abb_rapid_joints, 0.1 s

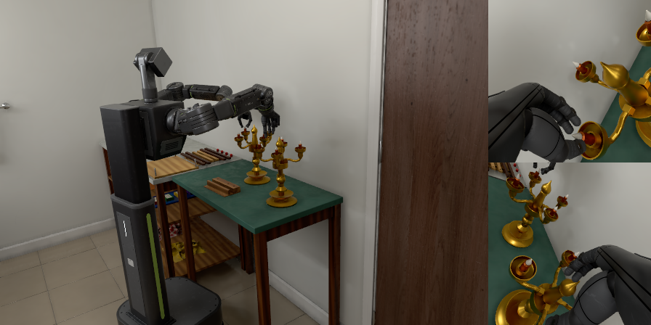R joints 72 125 -59 122 120 -63 -21, 304 -454 332, 0 0 -100, 94 34 0, 55, tips 13 5 105, 20 73 106, 5 73 105, -8 34 55, -17 33 50. L joints 104 10 -96 90 69 -65 50, 544 -99 286, 10 9 -99, -82 57 -3, 14, tips 12 -23 105, 20 -50 105, 5 -49 106, -9 -36 47, -19 -35 43. Torso joints 741. Base. Camera -919 -1472 695, 69 66 -29, 68 -73 -6
T_ROB_R: MoveAbsJ [72.0,124.9,-59.3,122.4,119.7,-62.7,-20.9], vmax, fine, tool0;
T_ROB_R: g_MoveTo 55.1;
T_ROB_R: Set_thumb [12.8,5.4,104.7];
T_ROB_R: Set_index [20.1,73.1,105.5];
T_ROB_R: Set_middle [5.2,73.0,105.5];
T_ROB_R: Set_ring [-7.9,33.6,55.4];
T_ROB_R: Set_little [-17.5,32.6,49.8];
T_ROB_L: MoveAbsJ [103.7,9.7,-95.8,89.9,69.4,-65.2,50.4], vmax, fine, tool0;
T_ROB_L: g_MoveTo 14.5;
T_ROB_L: Set_thumb [11.7,-22.6,104.5];
T_ROB_L: Set_index [20.1,-50.3,105.3];
T_ROB_L: Set_middle [5.4,-49.1,105.7];
T_ROB_L: Set_ring [-8.7,-35.8,47.3];
T_ROB_L: Set_little [-18.9,-34.8,43.4];
Set_torso [741.1];
Set_base [0.0,0.0,0.0];

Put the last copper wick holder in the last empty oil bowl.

T_ROB_R: MoveAbsJ [72.0,124.9,-59.2,122.5,119.7,-62.7,-20.9], vmax, fine, tool0;
T_ROB_R: Set_thumb [12.9,4.9,104.7];
T_ROB_R: Set_index [20.0,73.3,105.5];
T_ROB_R: Set_middle [5.2,73.6,105.4];
T_ROB_R: Set_ring [-8.0,33.7,55.6];
T_ROB_R: Set_little [-17.2,32.5,49.8];
T_ROB_L: MoveAbsJ [107.9,12.6,-93.7,94.8,73.1,-68.3,51.1], vmax, fine, tool0;
T_ROB_L: g_MoveTo 27.3;
T_ROB_L: Set_thumb [12.7,-18.9,104.5];
T_ROB_L: Set_index [20.1,-58.5,105.4];
T_ROB_L: Set_middle [5.4,-58.3,105.8];
T_ROB_L: Set_ring [-8.7,-34.3,51.8];
T_ROB_L: Set_little [-17.9,-33.8,45.3];
Set_base [-0.1,0.0,0.0];
